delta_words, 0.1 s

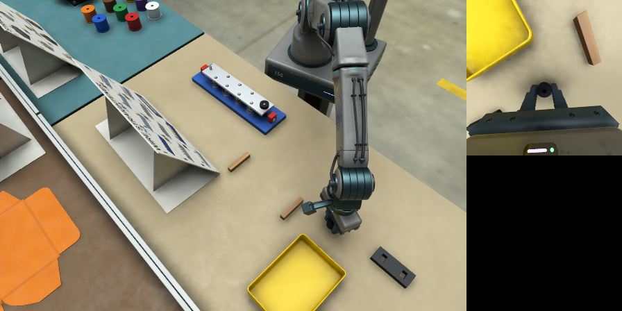R 224 868 351, 1 100 1, -32 0 95, 29. Base. Camera 883, -4 83 55, 100 4 0

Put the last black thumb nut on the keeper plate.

R left 2 up 12 away 3 close 29 B500500500
